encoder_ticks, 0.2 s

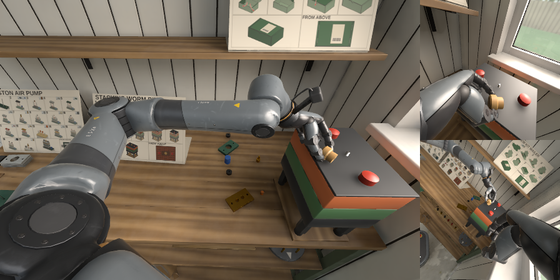R joints -35 77 91 138 131 -94 3, 290 -320 439, 1 0 -100, 77 64 1, 24, tips 16 26 124, 25 67 124, 6 67 125, -13 40 66. L joints 64 58 -55 122 70 -49 85, 535 -56 306, -23 -67 -71, -97 22 11, 16, tips 14 -22 123, 25 -66 125, 6 -44 68, -13 -40 60. Torso joints 709. Base. Head 30 42. Camera 122 42 621, 64 37 -67, 50 -87 0
1648,2920,3078,3613,3544,976,2077,24,16,26,124,25,67,124,6,67,125,-13,40,66,2778,2712,1420,3441,2849,1493,3018,16,14,-22,123,25,-66,125,6,-44,68,-13,-40,60,709,0,0,2048,2389,2526

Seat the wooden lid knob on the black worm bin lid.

1648,2919,3079,3613,3544,975,2077,24,17,26,124,25,68,124,6,66,125,-13,40,66,2810,2715,1440,3434,2906,1481,2943,2,21,-54,113,23,-37,112,6,-44,65,-13,-41,57,709,0,0,2048,2388,2526
